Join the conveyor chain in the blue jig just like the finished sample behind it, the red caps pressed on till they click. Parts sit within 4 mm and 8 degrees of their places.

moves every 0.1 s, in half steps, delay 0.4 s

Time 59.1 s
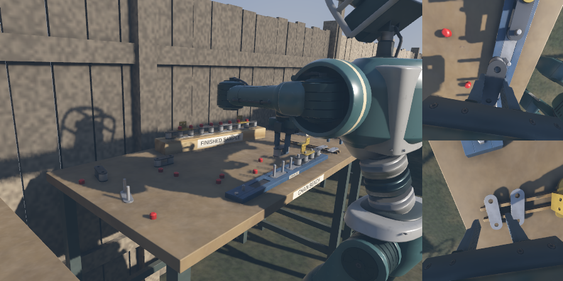C514 R653588616500600500425500566051e698517558 L568580537500600500575500434029e516521484

R499522504498500499500 L522500482
R500534503 L526502480502498501500
R502538501e491500508 L522504482
R500532500 L514506488
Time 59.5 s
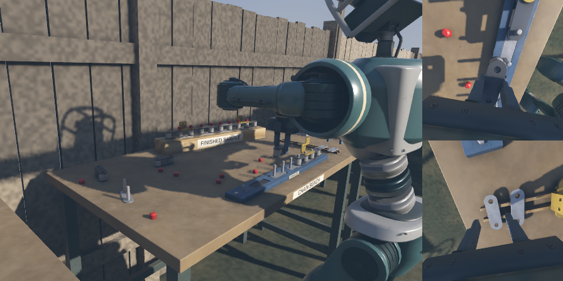C514 R653588616500600500425500566051e698517558 L568580537500600500575500434029e515521484

R499518502502500501460 L507510495
R500510500500500500460 L501514498
R501502498500500500460 L500516500
R501500498500500500464 L500524500
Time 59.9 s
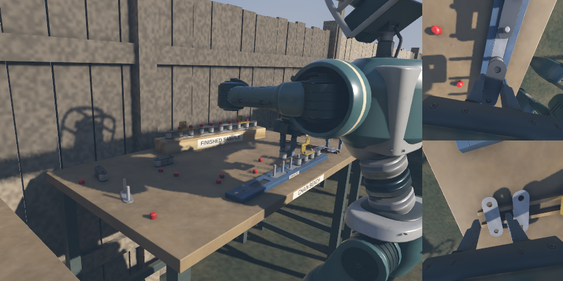C514 R653595617500600499425501566051e696518559 L573581533499600501576501435029e516522485

R500500500 L500532500
L500536500
L500534500
L500526500
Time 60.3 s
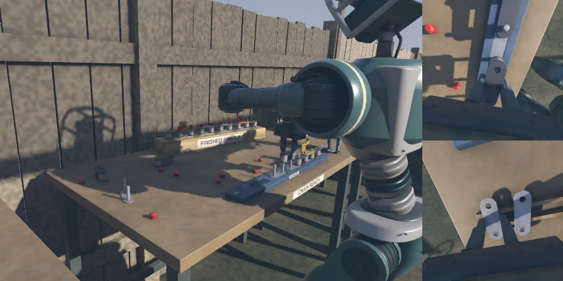C514 R653597617500600500425500566029e695518560 L574586533499600500576501435029e517524485

L500518500
hold
L500500500
hold
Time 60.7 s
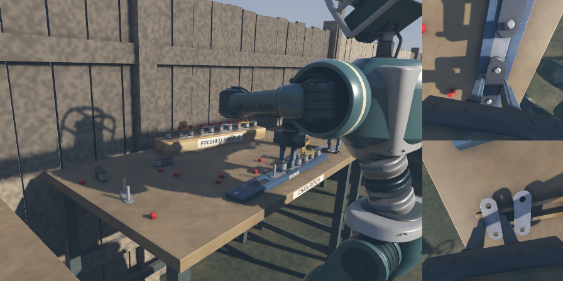C514 R652597617500600500425500566029e695518560 L574593533499600500576501435029e517527485

hold
L500502500501500498516
hold
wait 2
R498486499
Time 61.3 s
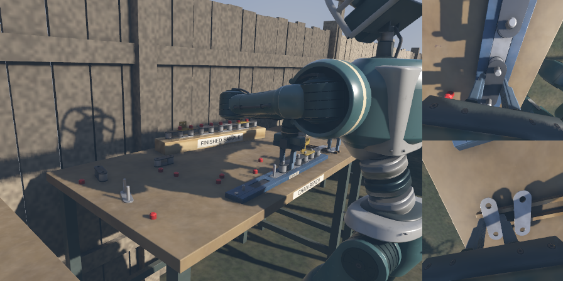C514 R652597617500600500425500566029e695518560 L574595533499600501576501435033e517529485

R497462497
R486438489 L500498500
R469420472 L500496500
R449424454 L500480500
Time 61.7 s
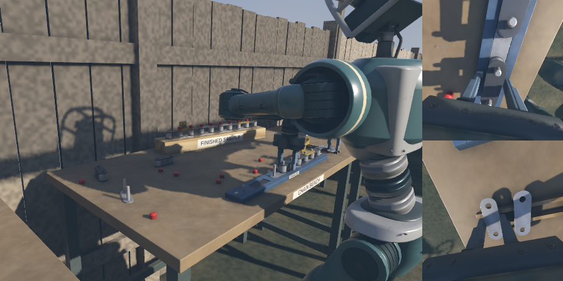C514 R652597617500600499425500566029e695518560 L574595533500600501576501435046e517529485

R434442439 L498458499
R421462429 L485444493
R415480424 L459444480499502502500
R416490422 L428456468499506502540
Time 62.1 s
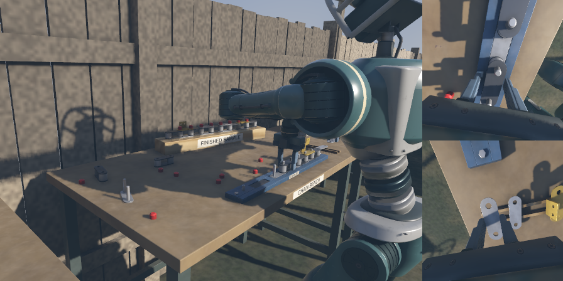C514 R648583612500600500425500566029e698516558 L574594533500600501576501435046e517529485

R413496420e465492521 L401474457500510500540
R415498421e456490526 L389490449500510500540
R415498421 L385496449500510500536
R416498422 L388500448499510502500
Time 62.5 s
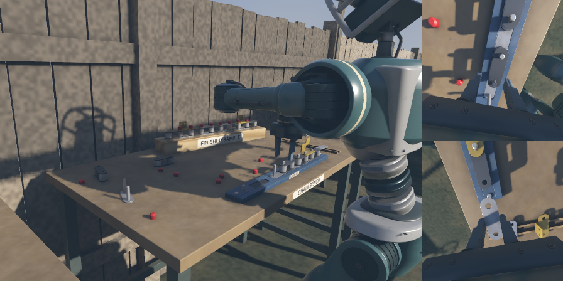C514 R631576597500600500425500566029e696515559 L568583530499600501575501434046e513523482

R416498422 L388502448499510502500
R416500422 L386504450499510502500
R413502420e410492525 L385504449499510502500
R416504422 L385502449497510500500
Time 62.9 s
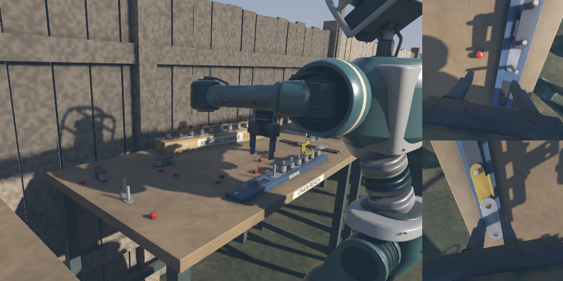C514 R612575579501600500425500566029e687513564 L543580519500600501570501428079e497520464

R421510426500502500500 L388500451498510499500e485490413
R432520438 L386502450500510500500e491488416
R453530457 L386502450500510503500
R473526476 L386502450499510502500
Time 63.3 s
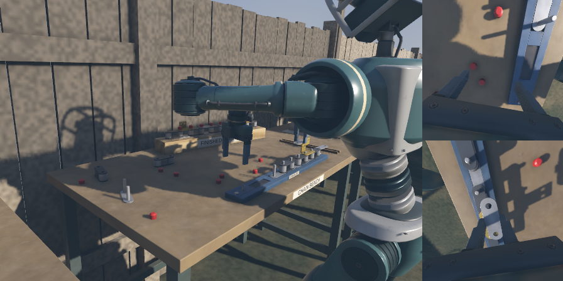C514 R593575561500600500425500566029e670513571 L518581507500600501564501423092e488519442

L388502451499512502500
R498500499 L389502449500512500500
L385502449500510500500
L385502449499510502500
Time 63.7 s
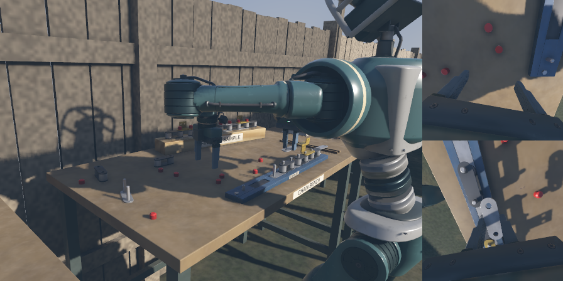C514 R580580549501600500425501566029e652514573 L493581495500600501558501418092e485517423

L386504450499510502500
L386506450499510502500
R500500500 L391508451500510500500e498500509
L405510459500510500500e499496514
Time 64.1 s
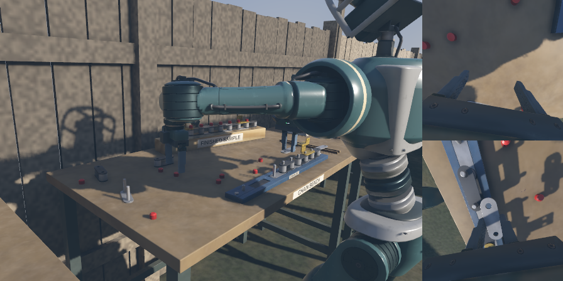C514 R580581548500600500425500566029e650515573 L468581483500600500551500414092e486518412

L425516468500508503500
L453514482500506503500
L481506492
L496502499
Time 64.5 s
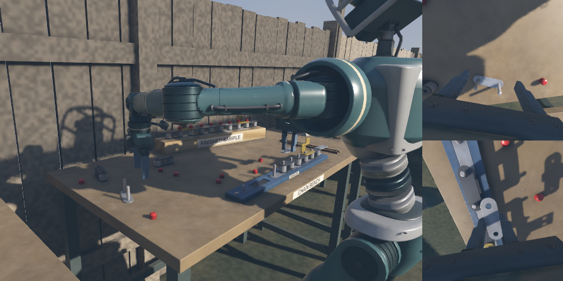C514 R579581549500600500425500566029e650515573 L444582472501600500545500411092e486518411

hold
hold
hold
hold
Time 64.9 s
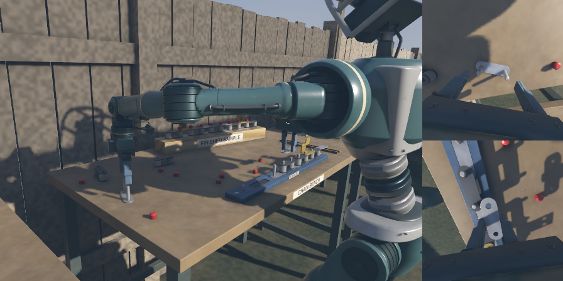C514 R580581549500600500425500566029e650515573 L435585468500600501541501409092e486519414

hold
L500500503
hold
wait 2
R512500489 L501514498498498499500
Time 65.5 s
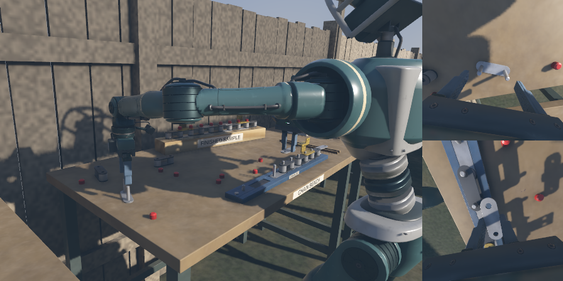C514 R580581549500600500425500566029e650515573 L435585469500600500542501409092e486519414

R523502480 L503530497
R526506477500498500500 L501544498500498500500
R523508480 L501550498
R516510487 L500542500
R507512495 L498528499500500500460
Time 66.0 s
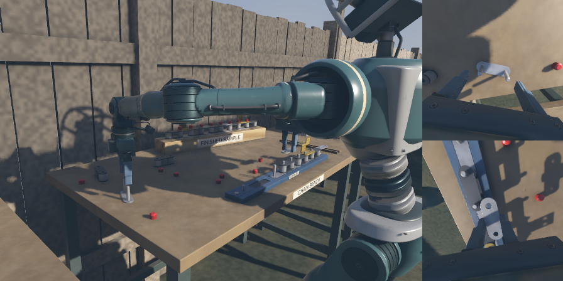C514 R581581548500600500425500566029e651515573 L435586469500600500542500409092e486519415

R501514498 L500512500500500500460
R500518500 L502504501500500500460
R500520500 L500500500500500500460
R500518500 L500500500500500500460
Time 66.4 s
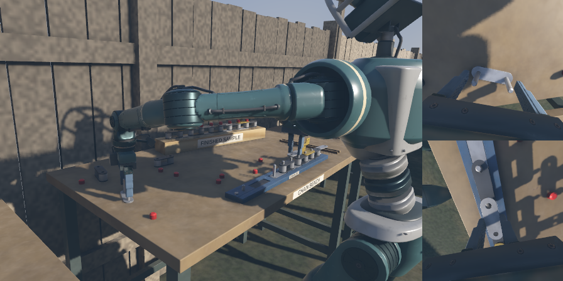C514 R585583544500600500425500566029e654516573 L436595468500600500543500410092e486523416

R500510500 L500500500500500500490
R500504500 L500500500500500500490
L500500500500500500490
hold
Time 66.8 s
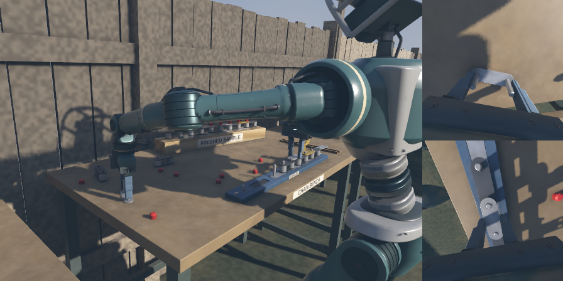C514 R585587543500600500425501566029e654518573 L436597468500600500543500410073e486524417

hold
hold
R500500500
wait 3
R500500500500500500515 L506472502500496500500
L518446507500490500500
L550436514502474501500
L583444521500456500500
R500498500 L604460524500444500500
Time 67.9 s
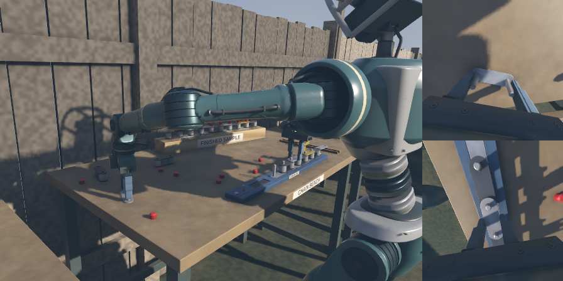C514 R585588543500600500425500566029e654519572 L436597468500600500543500410072e486524416

R499496502 L613478529500440500500
R492482507499506502500 L616490529500440497500
R484472513499514502496 L618496528500438497500
R466480529502530501500 L620500530500436500500e498496506
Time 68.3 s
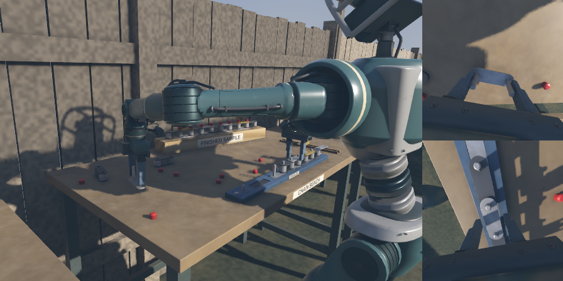C514 R585588543500600500425500566044e654519572 L449584472499600500564501423072e487518407

R451494542501544498500 L619500531500436500500e495496522
R444506550501552498500 L614500530500438497500e494500526
R440512552501554498500 L617500530500438497500e493504541
R440514552502554501500 L617500530501438498500e494506552
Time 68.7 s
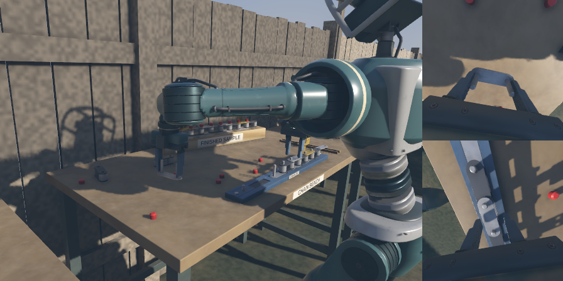C514 R584584545500600499428500570040e653517573 L471582478500600500589500455072e487518406

R443514552502554501500 L616500529501438498500e495508560
R442516553503554500500 L617500530501436498500e498510576
R446518549503550500500 L617502530498436499500e499510584
R456518539502540501500 L616506529500438497500e507510593
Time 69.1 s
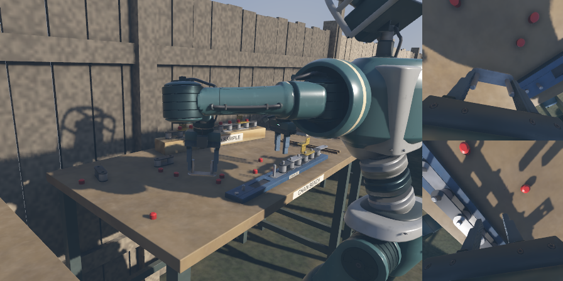C514 R572585555501600499459501591040e644518572 L497582485500600500600500501072e486518412

R470520527502528501500 L607514527501442498500
R484514513502514501500 L583522521500454500500
L558526514498468499500
L529518508501482498500
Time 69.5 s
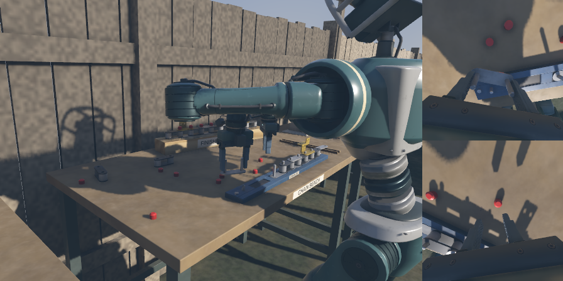C514 R559588566501600500498500600040e633520570 L523583492500600500589500546072e486520428

R500500500
hold
hold
hold
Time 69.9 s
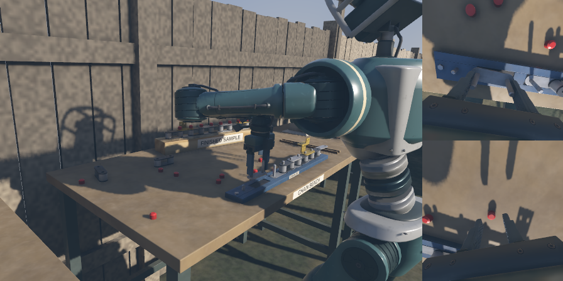C514 R555591570500600500511500599040e629522569 L542588497500600499567501574072e489525445

hold
R503510497 L501506498
R505522494 L504512498
R504532495 L503516500
R501536498 L503518500
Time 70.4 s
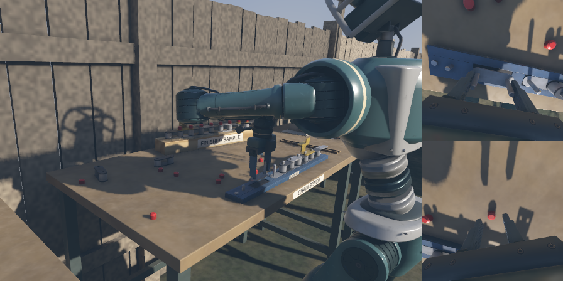C514 R555591570500600500511500599040e629522569 L542588497500600500566500575072e489525445

R500530500 L501518498
R501520498500500500460 L500514500
R500508500 L499510502
L500508500
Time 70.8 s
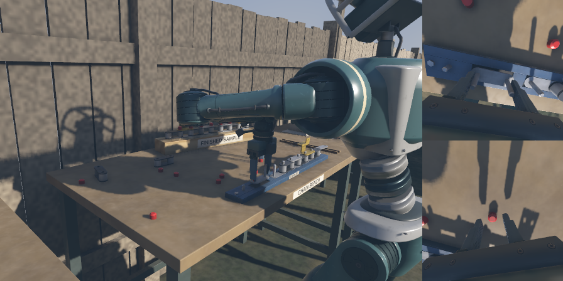C514 R555597569500600500511500599040e629525568 L543592497500600500566500575072e490527446

hold
L498506499499498502500
hold
hold
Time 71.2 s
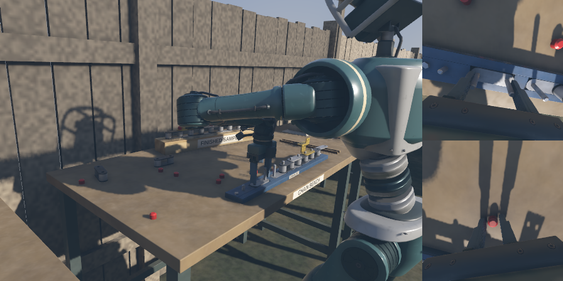C514 R556600569500600500511500599022e629527568 L543594497500600501566499575072e490528446

L498498499
L497492497
hold
L500498500
L500506500
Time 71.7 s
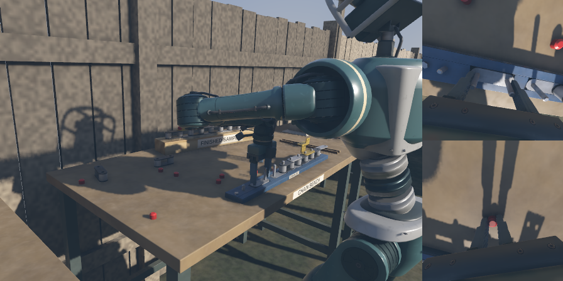C514 R556600569500600500511500599018e629527568 L543594497500600501566499575072e490528445

L500510500
L500506500
L500502500
hold
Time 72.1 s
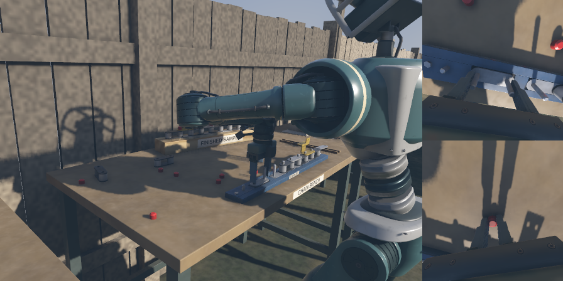C514 R555600569500600500511500599018e629527568 L543593497499600501566500576072e490528445

hold
R500476500 L500502500500500500520
R500452500
R500432500
R500426500 L500500500
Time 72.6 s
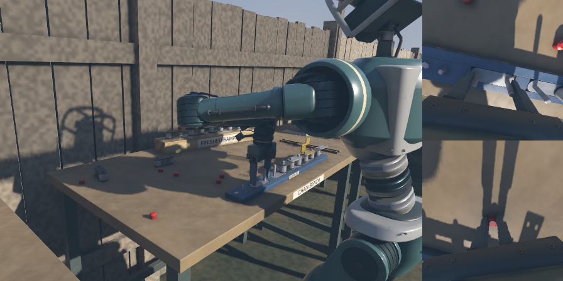C514 R555600569500600500511500599018e629527568 L543595497499600500566500575072e490529445

R498430499 L500496500
R500444500 L500490500
R500468500 L500470500
L500448500
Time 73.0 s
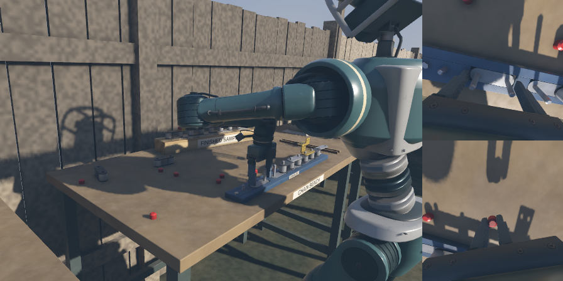C514 R556588569500600500511500599018e630522569 L543595497499600500566500575092e490529445

R500500500 L500438500
L498442499e496464499
L498466499
L500488500
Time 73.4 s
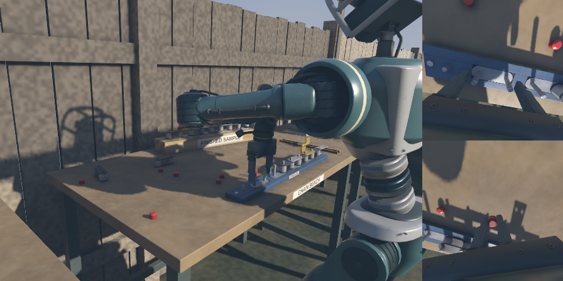C514 R556578569500600500511500599018e631517569 L543590497499600500566500576092e489527445

hold
hold
hold
B499503495
